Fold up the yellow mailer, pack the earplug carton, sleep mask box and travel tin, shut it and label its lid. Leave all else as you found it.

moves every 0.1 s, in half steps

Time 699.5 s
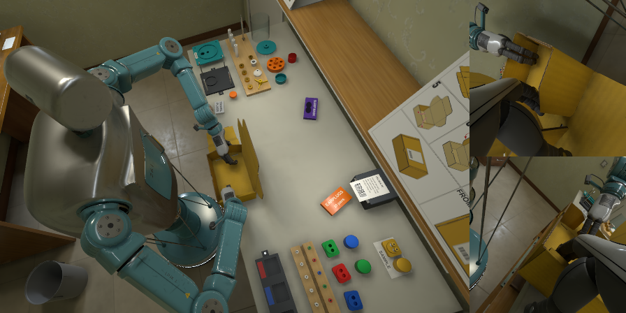C562 R459742324500600500474500597062t515508625i521586625m504585625e454671235 L460741380539591511482496598070t515495624i521409625m504412625e407661454

R521492504511500459500 L494480499
R528488506516500445500 L489466499i500502500
R529488508518500441500 L482450499
R529490508516500439500 L480438500
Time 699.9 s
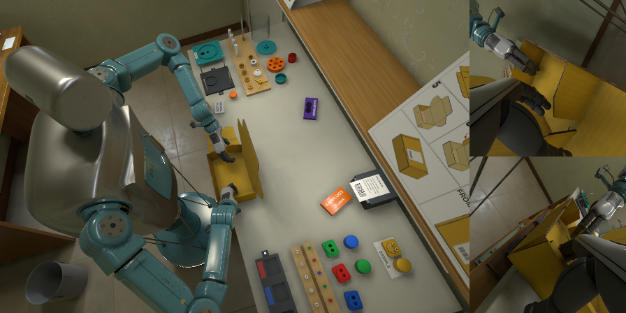C562 R466739325534593509474500597062t515508625i521586625m504585625e449673230 L457733380539591511482496598069t515495624i521411625m504412625e405658456

R531490507516502439500 L478434502
R532490506516502439500 L477434500
R532492508515500441500 L478436502
R522496506511500459500 L486456501
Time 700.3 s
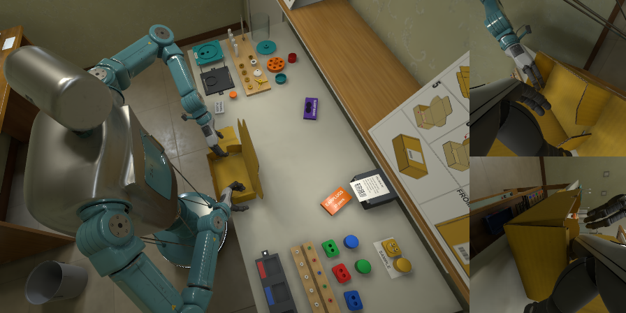C562 R473737327570570518475500597062t515508625i521586625m504585625e437681227 L453719380539591511482496598069t515495624i521411625m504412625e402651460

R510498503504500482500 L494482499
R503500500
hold
hold
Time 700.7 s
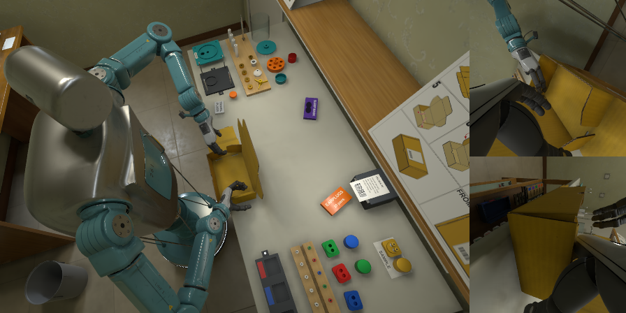C562 R475736327575563519475500597062t515508625i521586625m504585625e434683227 L452717380539591511482496598069t515495624i521411625m504412625e401650460

hold
hold
L500500500
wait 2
R502510499 L493484523494474528500
R503520498 L487472548487446555500
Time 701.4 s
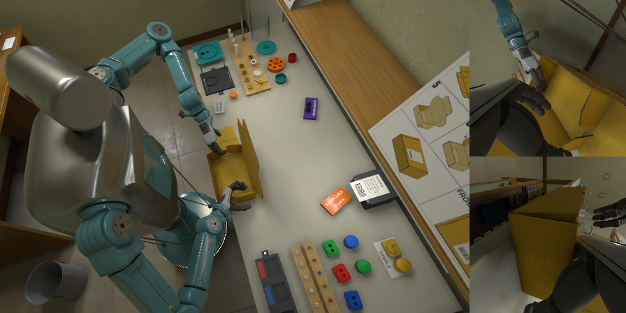C562 R475737327575564519475500597062t515508625i521586625m504585625e434684227 L451716381532594512476496597069t515495624i521411625m504412625e401648461

R502524499 L484466561486434567500
R502524499 L484468561484436568500
R502530496 L485468562483436569500
R504536495 L485470562483434569500
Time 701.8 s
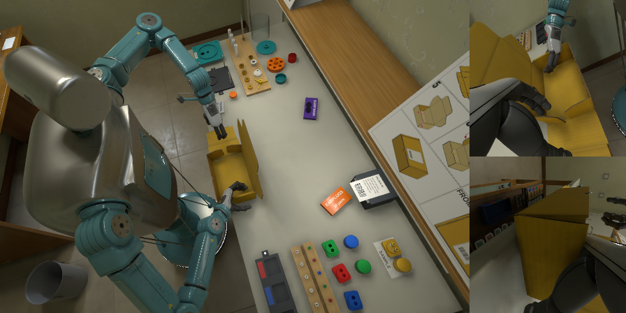C562 R475739328573565520475499597062t515508625i521586625m504585625e434684228 L445709394479598503438484577069t515495624i521411625m504412625e395641464

L484478561484432568500
L483484556486430564500e470490510
R508510494 L478496547487426558500e463494511
R508500494 L476508541489422551500e456498511
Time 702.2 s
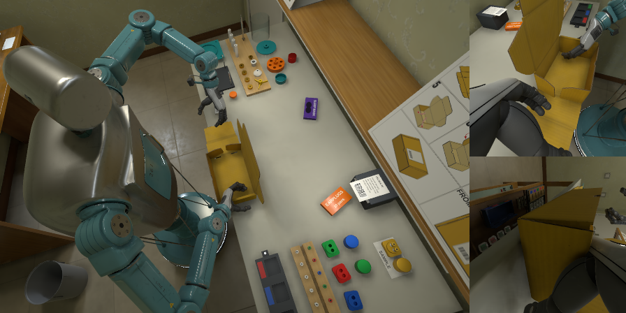C562 R474741328572567518475500597063t515508625i521586625m504585625e435684229 L440705405444578472420457542069t515495624i521411625m504412625e389640466

R506488495 L473518536494418548500
R503480498 L470522530494416545500
R503484500 L468526527496416544500
L467528526496416544500
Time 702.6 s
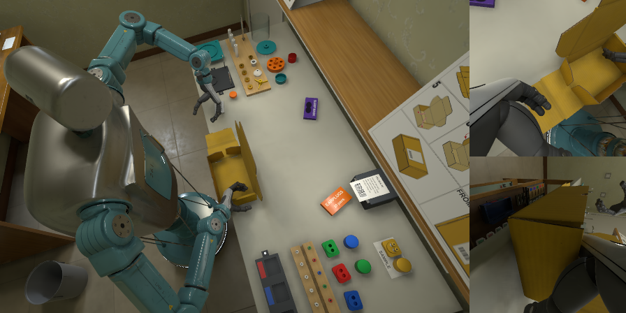C562 R475738327574564519475500597062t515508625i521586626m504585625e434684227 L434709410449557435427431497069t515495624i521411625m504412625e377641468

R500498500 L469532522496414541500
L469538516495414539500
L472546509494414538500
L474554502493412536500
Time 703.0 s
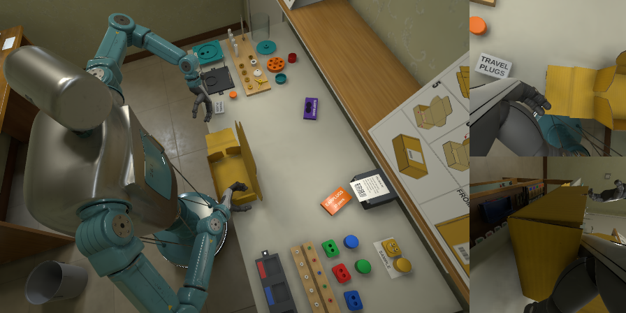C562 R475737327575564519475500597062t515508625i521586626m504585625e434684227 L429716413484543411463414464069t515495624i521411625m504412625e365642468

L476560498493410533500
L478556494493416531500
L486534495496446521500
L496512498
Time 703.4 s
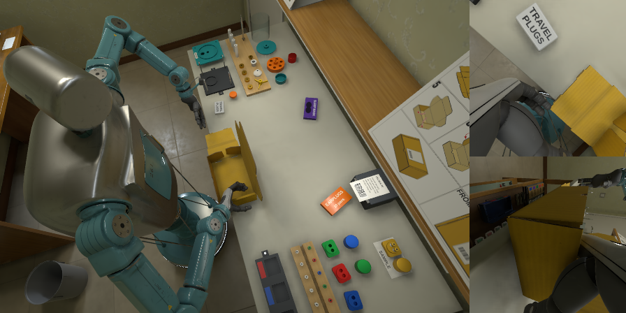C562 R475737327575563519475500597062t515508625i521586626m504585625e434684227 L426726412525540412504409460069t515495624i521411625m504412625e360643468

hold
L502500499500500500500
L500500500
hold
R501500504495500514500 L501512494
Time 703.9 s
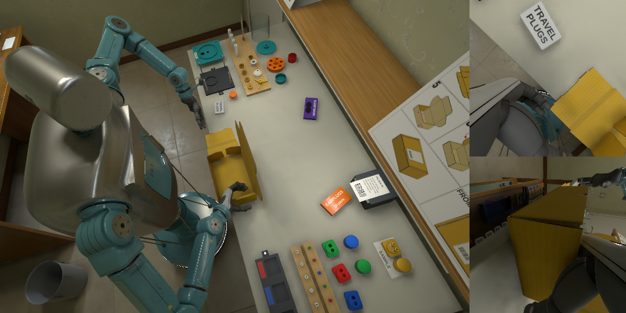C562 R475737327575564519475500597062t515508625i521586626m504585625e434684227 L426727412526540412505409460069t515495624i521411625m504412625e360643468

R497502510485500539500 L499534483500496500500
R494506512476500557500 L500552477e542514503
R491508512472498565500 L501558482
R493514511474498558500 L505546484
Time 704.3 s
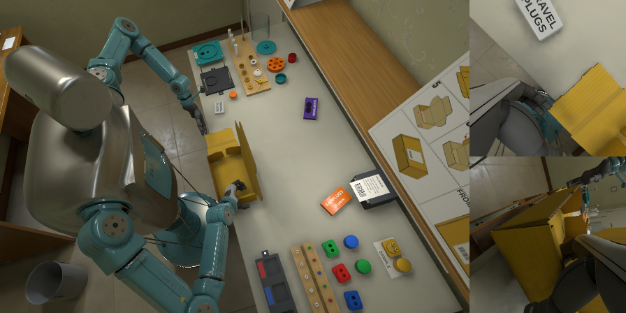C562 R473740329549587508474505596062t515508625i521586626m504585625e450676234 L427736409528540413506409460069t515495624i521411625m504412625e367646468

R495522506486500534500 L506526472
R497526502495500514500 L510500467e514514499
L506474472
L509458485502502499500
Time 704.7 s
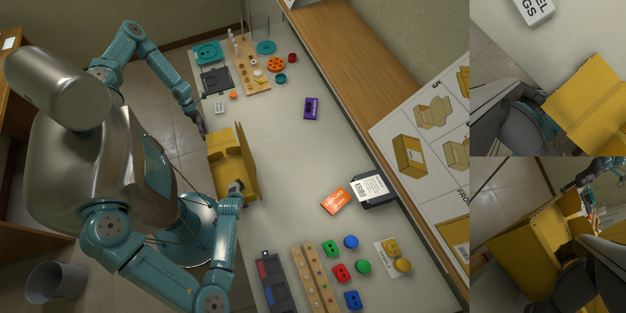C562 R472742330534594504472505596061t515508625i519583625m504585625e455673238 L428737403528540413506409460069t515495624i521411625m504412625e371649468

Ri502503501 L522450493500510497500
Ri503504501 L534450491498524494500
L544450489496538488500
Ri503505500 L548452483494548482500
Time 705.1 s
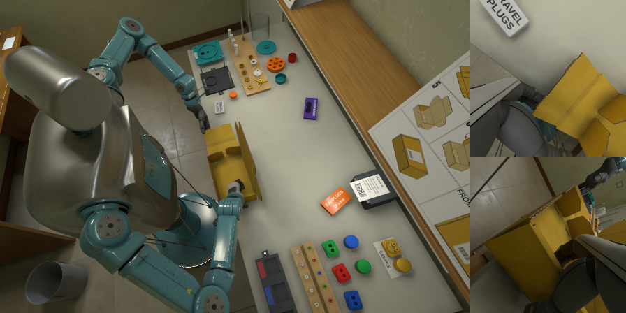C562 R472742330534594505472505596061t515508625i519583625m504585625e455673238 L433726401516539409495408460070t515495624i521410625m504412625e373646468

Ri504506500 L551458481494556479500
L544468481495552481500
R499518496i504507501 L527482489496530488500
Li501502500
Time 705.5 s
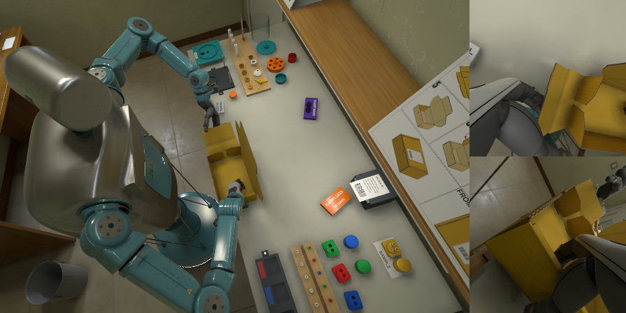C562 R472742330534594505473505596061t515508625i520583625m504585625e455673238 L441719397490535407473409469070t515495624i521410625m504412625e382647467

Rt500499500i504507501
Ri505508500
L500500500500502497500i501502501
Ri505509500 L497496490498528478500
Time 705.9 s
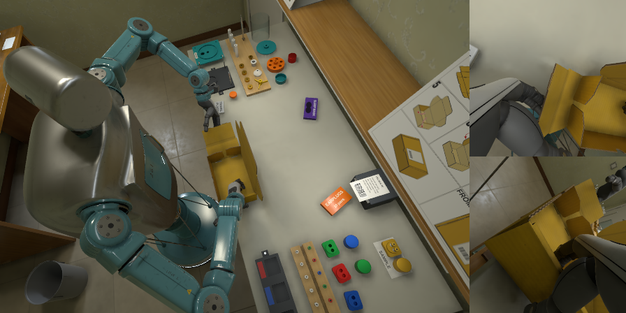C562 R472741330534594505473505596062t515508625i521583626m504585625e455673237 L440720397489535407472409469069t515495624i521411625m504412625e382647467

Ri505509500 L493490475495558454500e506506498
L487490467502564430500i500502500e488504501
Ri504510500 L481496469509550417500e464500505
Rt500501500i504510499 L482500476511530423500
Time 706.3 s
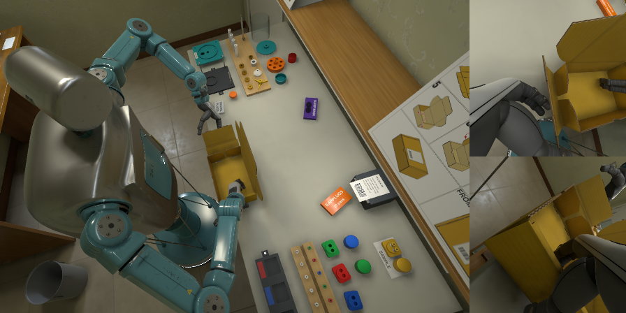C562 R472741330534594505473505596062t515508625i521584626m504585625e455673237 L437718392472546416427433488069t515495624i521412626m504412625e379648467

Ri504510499 L487504483509514440500
Ri504510499 L492506486506506449500
Ri504510500 L493506488505504454500e460520498
Ri504510500 L493506488506506455500e458530495
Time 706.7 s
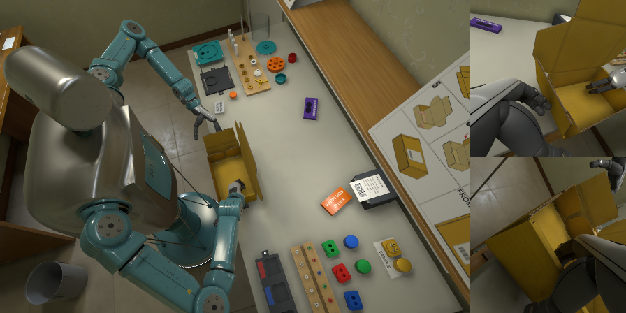C562 R472742330534594505473505596062t515508625i521585625m504585625e455673237 L436720389488559420406469491069t515495624i521412626m504412625e371650468

Ri504510500 L494506489510510454500
L500508490512514453500
L501508492513516455500i500500499
Ri504511501 L504508492515520458500i500499499
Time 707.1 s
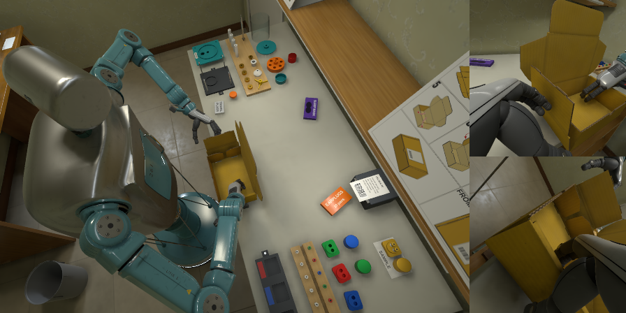C562 R472742330534594505473505596062t515508625i521585625m504585625e454673237 L435721387502567425400502499068t515495624i521413625m504412625e363657466

L508504494519528463500
L514500495524536469500
L518498497526538472500i500499500
Ri504512499 L522498496527542464500
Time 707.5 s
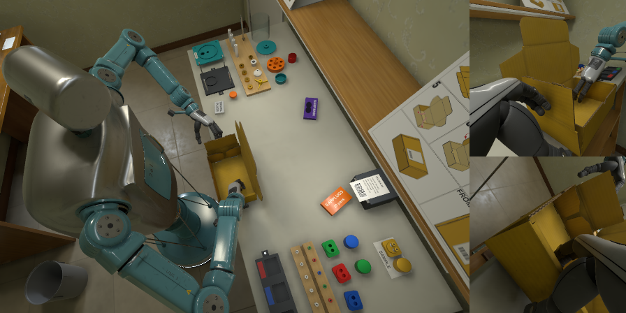C562 R472741330534594505473505596062t515508625i521584626m504585625e454673237 L438722386503577436406524524068t515495624i521413625m504412625e369656466

L530498487528552445500i501498501
L541500478527558431500e545526490
Ri504513499 L551504468518560425500i501498501
L555514460510556434500i500497500
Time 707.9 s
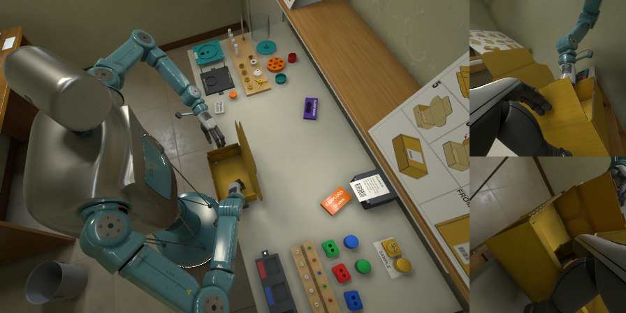C562 R472741330534594505473505596062t515508625i521584626m504585625e454673237 L446722382518583447442553562068t515495624i521414626m504412625e379660464

L554526456503548452500
L547536456503538475500i500495499
Ri504513499 L536542465509528495500
L524536479512518506500i499500500
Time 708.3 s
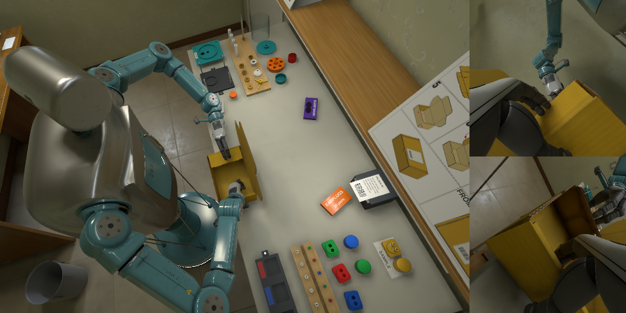C562 R472741330534594505473505596062t515508625i521585626m504585625e454673237 L455728373520580443476560576070t515495624i521409625m504412625e395668457

L513520490508508507500i500502500
Ri504513499
L501502502501500502500
Lt500499500m499500500
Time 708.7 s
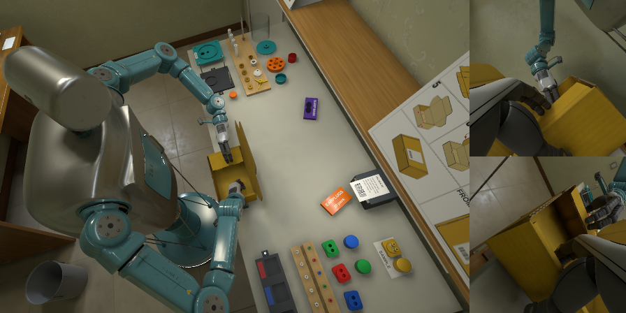C562 R472741330534594505473505596062t515508625i521585625m504585625e454673237 L457731372515583446478556579070t515496624i521411625m504411625e399667455

L502502499503500500500i500503500
L502506496510500503500i500509500
L504508495521500507500t500498500i500504500
Ri504514499 L504510495526498508500t500491500i500503500m501502500
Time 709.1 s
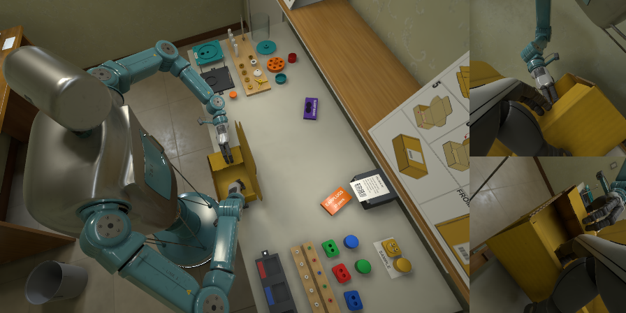C562 R472741330534594505473505596062t515508625i521585625m504585625e454673237 L457732372513587452477550583068t515496624i521415625m503411625e402664455

Ri504514498 L503514498527498509500
L502514499526500508500t500491500i500503500m500504500
L502514499522500506500t501493500i500504500m500504500
L500514500519500505500t500494500i499505500m500504500
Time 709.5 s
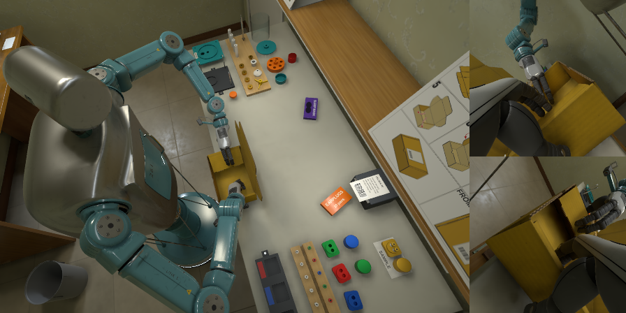C562 R472742329534594505473505596062t515508625i521586624m504585625e454673237 L457734372509595469474533591058t515489624i522417625m504415625e411654453

L500514500518500507500t500494500i499505500m500504500
Ri504513500 L500516500518502507500t500494500i500505500
L501516502519500505500i500505500m500503500
L501514502518500507500t500494500i500504500m500503500
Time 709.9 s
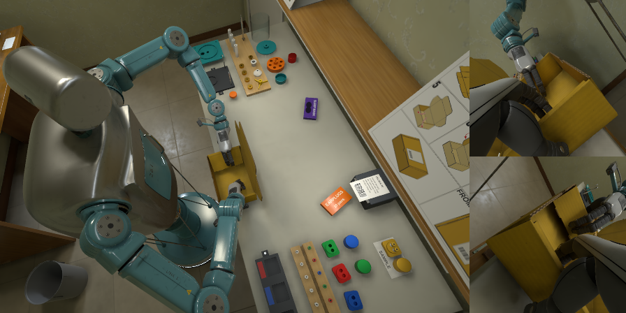C562 R472742329534594505473505596062t515508625i521586625m504585625e454673237 L456737373506598481473519594049t515485624i521422625m504419625e420647448

L501512502516500505500i500504500m500503500
L500512503516500505500t500495500i500504500m500503500
L500512503516500505500t500495500i500504500m500503500
L500512503518500507500t500495500i500504500m500503500
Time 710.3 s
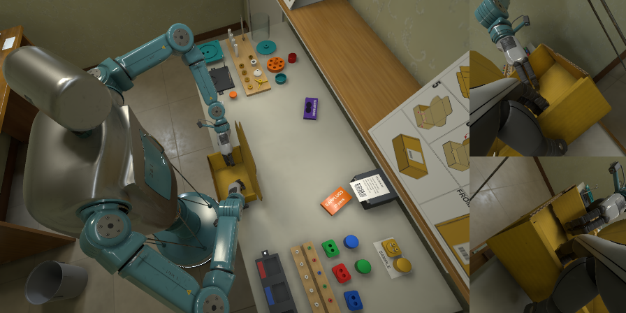C562 R472742329534594505473505596062t515508625i521586625m504585625e454673237 L456739374502600493472507596041t515480624i521425625m504422625e427639442

L500510503518500507500i500505500m500503500
L501506504514500505500t500495499i500505500m500504500
L501504502t500494499i500506500m500504500
Ri505513500 Lt500493498i500506499m500504499
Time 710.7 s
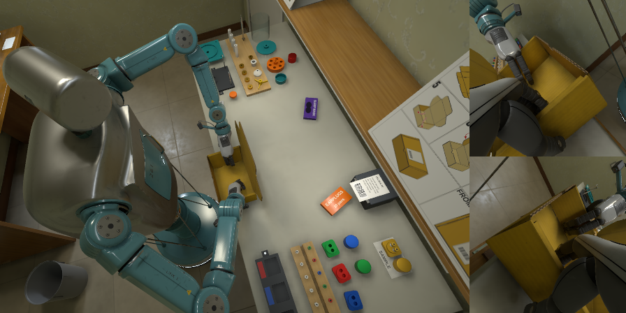C562 R472742329534594505473505596062t515508625i521586625m504585625e454673237 L456740374499600503472497596033t515476624i521429625m504427625e432634434

Lt500492499i500506499m500504500
Lt501491498i500506498m500503499
Lt501490498i500506498m500503499
Lt501489498i500507499m500503500
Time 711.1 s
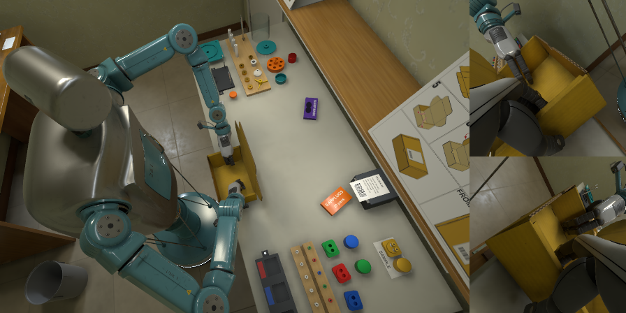C562 R472741329534594505473505596062t515508625i521585626m504585625e454673237 L456740375499600503472497596027t515474624i521433624m504431624e432634434

L500500500497500500500t501488497m500503500
L500498503493500498500t501487497i499507499
Ri504512498 L499498506485502497500t501485496i499508498m500503499
L499498508475502494500t501484496i499509497m500504499
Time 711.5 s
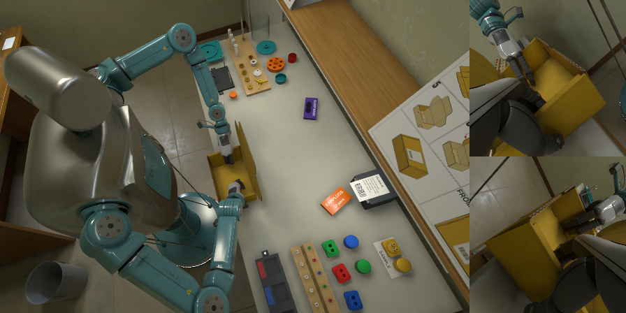C562 R472741330534594506472504596064t515508625i522590626m504585625e454673237 L456740375500600498472502596024t515473624i521434625m504433624e429637439

Ri503508499 L499496511467500490500t501483496i500510497m500504499
Ri502507499 L497496512463500488500t502483495i500511497m500504499
Rt500506500i499495501m500498500 L497496512461500489500t502482495i500511497m500505499
Rt500507500i499493501 L498498514464500490500t502482494i500513496m500506498
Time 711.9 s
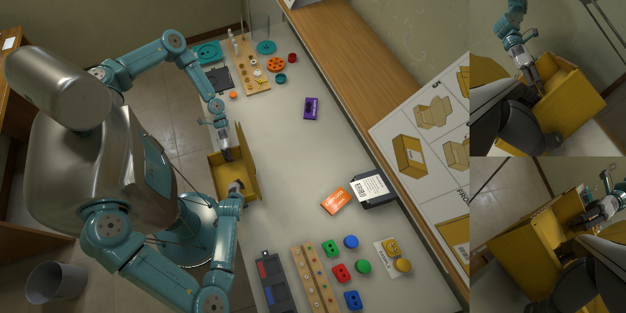C562 R472742330533594506472504596065t515509625i522594625m504585625e454673237 L455739376507596473474528592020t515469623i521435625m504434625e411655453

Ri499492501m500497500 L499498511473498491500t502481494i499515495m500507497e432564517
Rt500504500i500492501m500497500 L499498508484498495500i499516495m500509497e461538508
Rt500504500i501491501 L501496504496500498500t502481494i499517495
Ri501490500m500498499 L503496500507500502500
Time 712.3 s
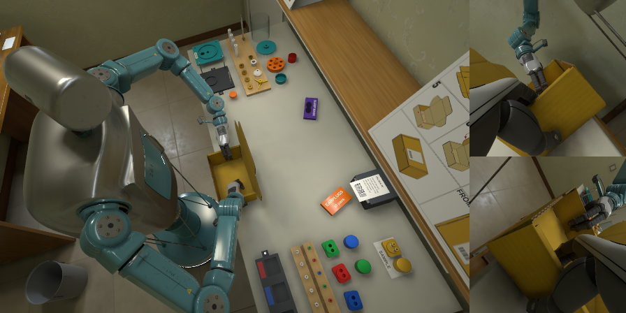C562 R471742330533594506472504596057t515515624i520593625m504582626e455673238 L455739378511592461475540588016t514466623i521436625m504435625e403664455

L503498498511500504500t503480493i499518494m501509497
Rt501500500i501492501m500499500 L502498499t503478492i499518493m501510496
Rt500499500i501493501 L500498500503500500500
Rt500498500m500501501 Lt504476490i500518493
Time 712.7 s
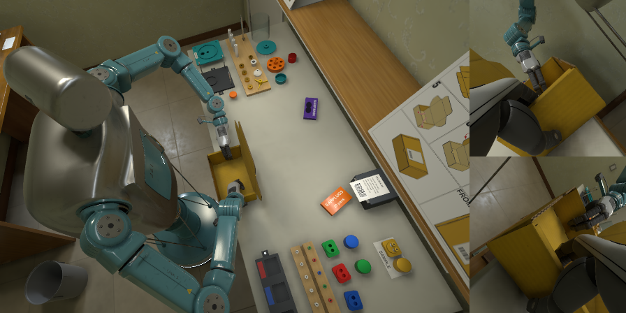C562 R471742330533594506472504596055t515515624i520591625m504580625e455673238 L455739377510594466474535590014t514466623i520438624m504437624e405661455

Rt500498500i501495501m500501500 Lt504474489i500519493m500509496
hold
Rt500499500 Lt504473488i499519492m500509496
Ri501496500 Lt504471487i499519492m500509496
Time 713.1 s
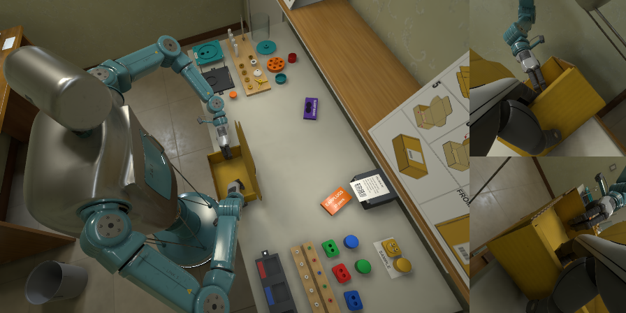C562 R471742330533594506472504596058t515513624i520590625m504581625e455673238 L455739378510594466474535590010t515465623i521441624m504440623e405660455

L502498499
Rt500499500 L500494497t504469486i499518493m500508497
L502492496492500499500t504469485i498517493
L502494499481500495500t505468484i497518492m501508497
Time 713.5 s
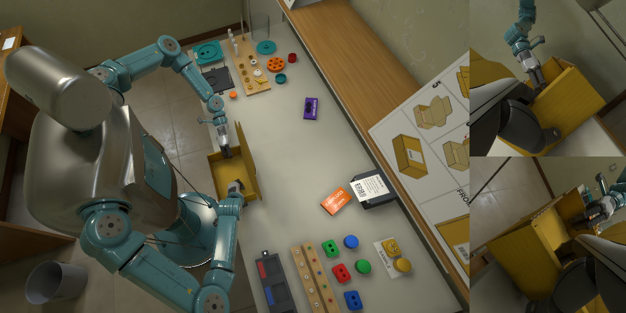C562 R471742330533594506472504596059t515512624i520591625m504581625e455673238 L455739378510593465474536589005t515464623i524445624m504443623e405661455

L498494501474500492500t505466483
L500494503473502491500t505465482i497519491
L500492503477502493500
hold
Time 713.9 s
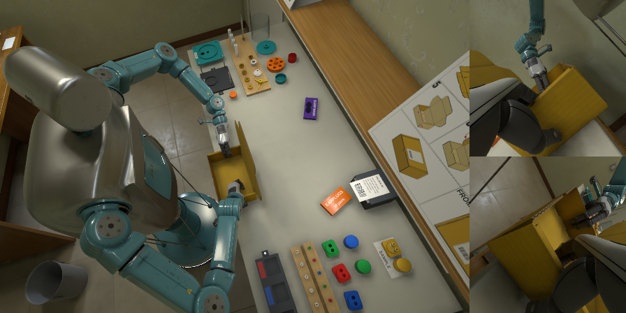C562 R471742330533594506472504596060t515512624i520592624m504581625e455673238 L455739378514588454475548584007t514467624i520445623m505445623e399668455

L500494500494502499500
L502496496508502504500
L502496493518502507500
L502496493521502507500t507463481i500518492
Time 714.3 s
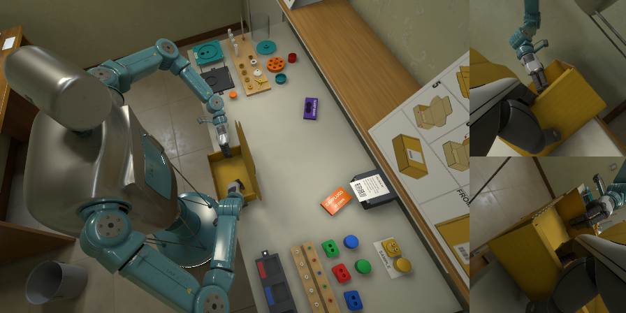C562 R471742330533594505472504596059t515512624i520591624m504581625e455673238 L455739378511592463474539589005t514465623i519445623m505444623e403663456

L502498493515500506500
L501498494507500502500
hold
hold
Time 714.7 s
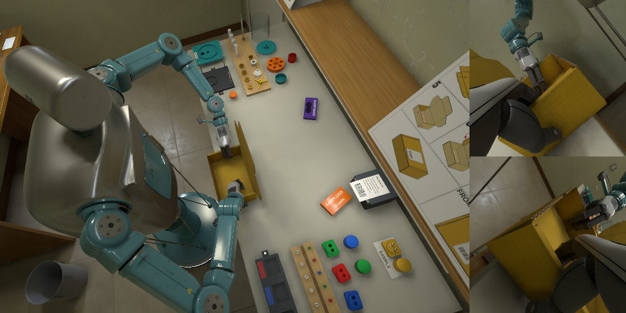C562 R471742330533594506472504596059t515512624i520591624m504581625e455673238 L455739378509595470473531591004t516464624i525446624m505444623e407658455

L500498497
R505516494 L499498496502502503500
R508508494 L501498489523502507500e554446478
R514500495 L501500482547502515500e610386440
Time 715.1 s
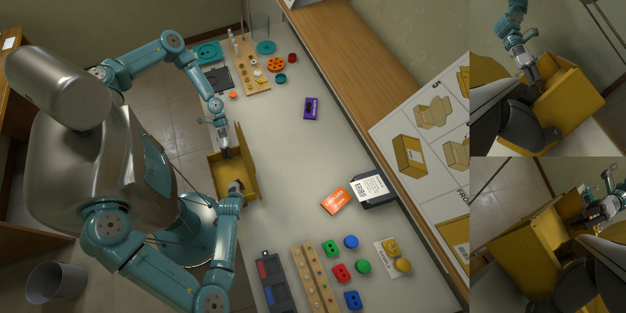C562 R472742330533594505472505596059t515512624i521590625m504581625e455673238 L455739377505598481473520594004t517464623i525446624m505445622e412654453

R522494498 L503500488551500514500
R532494506 L504500499532500508500
R540496512t500498500i500496500m500502500 L508500507512500503500m500505498
R543498517t500496500i500499500m500504500 L521502511
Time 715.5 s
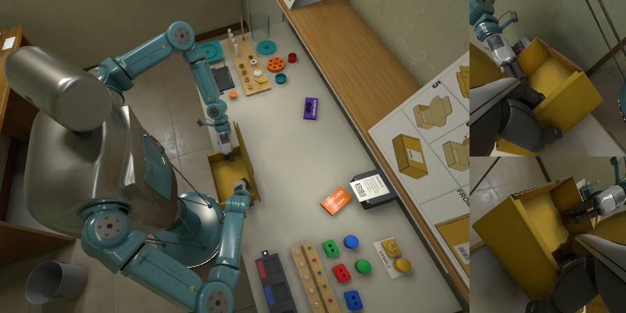C562 R479741331534594503472507596058t515511624i521585625m504582625e457672240 L456739377500600500472500596003t516464624i525447623m505445622e428636440

R544500514 L538500513
R546500510m500503500e519490521 L545500513
R546500510502502499500e518490524 L545502513
R545500513 L545502513502502499500
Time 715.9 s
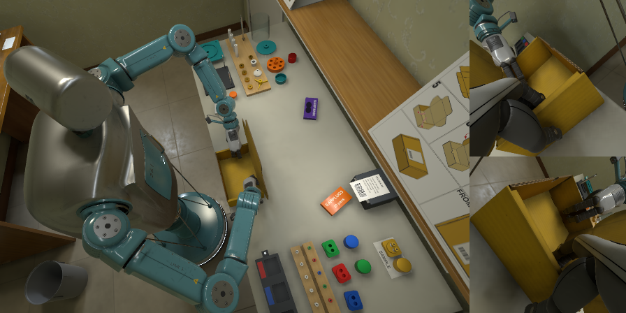C562 R488741334534594503473507596062t514508624i521586625m504585625e461670244 L466739380500600500472500596003t516464624i525447623m505445622e428640441

R537500512m500501500 L541502511
R512504503 L525506506
R493508498 L508510501t505463480m500505499
R489514496 L500514500
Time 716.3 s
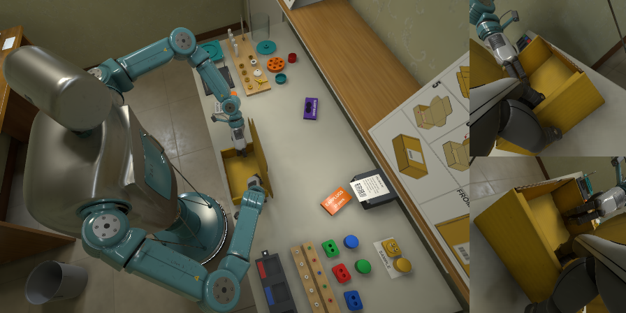C562 R490741334535594503473507596063t514508624i521585625m504586625e462670246 L470740381500600500473500596003t516464624i525447623m505445622e428643440

R496514498 L500516500
R498514497
Rm500499500
R498512497496500501500
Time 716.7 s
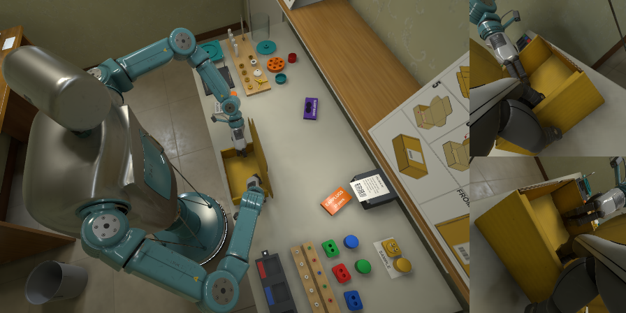C562 R490742334535594504474505596062t514508624i520585625m504586625e461671246 L470740381500600500473500596003t516464624i525447623m505445623e428643440

Ri502502501
hold
Ri503502501 Lt505466483m500505498
Lt502484494i497507497m500502499
Lt500501500i500499500m500499500
Ri503503500
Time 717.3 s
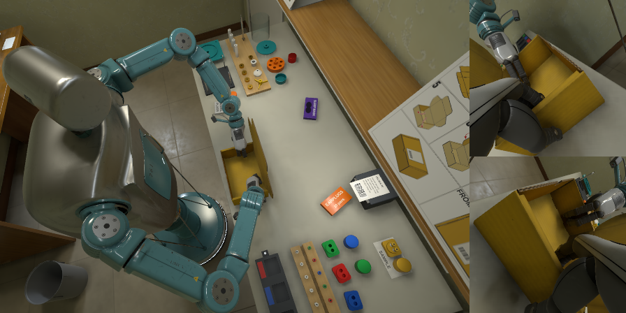C562 R490741335535594504474505596062t514508624i520584625m504585625e462671246 L470740381500600500473500596005t517465624i524446623m505444623e428643440

Lt500501500i501499500m500498500
Ri503504500 Lt500501500i501498500m500498500
Lt500503499i501496500m500496500
Ri503504501 Lt500510500i500487501m500489502
